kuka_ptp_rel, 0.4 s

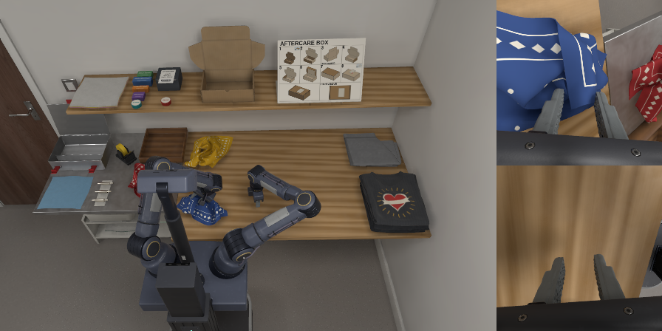R joints 65 47 78 116 -68 77 -56, 389 -283 917, 0 0 -100, -99 -16 0, 33. L joints -29 57 14 96 -61 77 61, 434 38 892, 19 54 -82, 28 77 57, 35. Torso joints 517. Base. Camera -703 -291 2449, 66 3 -75, 1 -100 -3

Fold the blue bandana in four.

L: PTP_REL {A1 0.04, A2 -0.04, A3 -0.03, A4 0.06, A5 -0.03, A6 -0.06, A7 0.00}
L: GRIP(27.9)
